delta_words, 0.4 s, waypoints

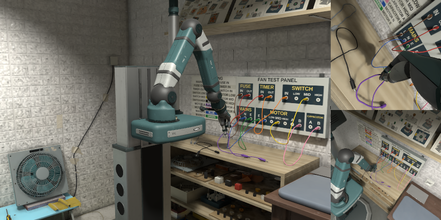R 325 342 1587, 10 99 -9, 61 1 79, 0, tips 15 40 125, 16 53 126, 6 44 68. Base. Camera 457, 0 14 99, 100 1 0

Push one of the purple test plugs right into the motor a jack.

R left 11 down 57 away 12 ccw 2 open 1t501507498i501492498m500500500 B500500500
